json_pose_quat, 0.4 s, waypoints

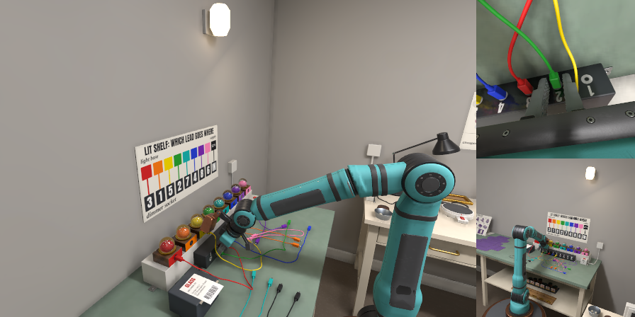R 617 248 37, 46 13 -88, -28 96 0, 22. Camera 6 828 681, 64 -71 -29, -74 -67 1
{"arm": {"position": [0.617, 0.248, 0.037], "rotation": [0.246, -0.136, 0.959, 0.035], "gripper": 0.022}}

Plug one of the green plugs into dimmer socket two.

{"arm": {"position": [0.611, 0.247, 0.045], "rotation": [0.249, -0.135, 0.958, 0.035]}}
